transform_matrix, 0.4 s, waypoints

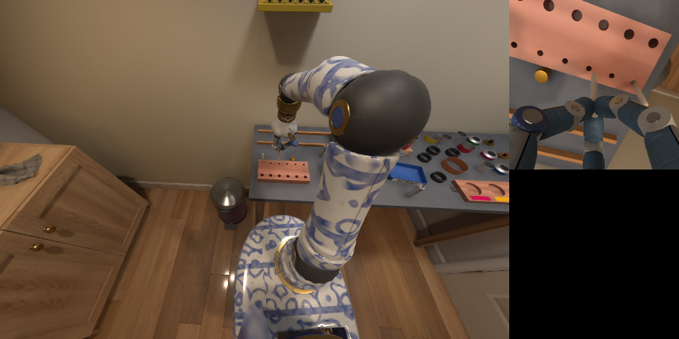R 467 17 152, 1 0 -100, 30 95 0, 2, tips 0 -8 146, 8 4 146, -9 5 146. Base. Camera 11 148 672, 56 -3 -83, -5 -100 0
matrix: -0.953 0.304 0.007 0.467 0.304 0.953 -0.003 0.017 -0.008 -0.001 -1.000 0.152; gripper: 0.002; thumb: 0.000 -0.008 0.146; index: 0.008 0.004 0.146; middle: -0.009 0.005 0.146
base: 0.000 0.000 0.000

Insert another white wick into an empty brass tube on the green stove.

matrix: -0.932 0.363 0.009 0.439 0.363 0.932 -0.004 -0.135 -0.009 0.000 -1.000 0.186; thumb: 0.000 0.006 0.138; index: -0.011 -0.006 0.133; middle: 0.009 -0.005 0.133
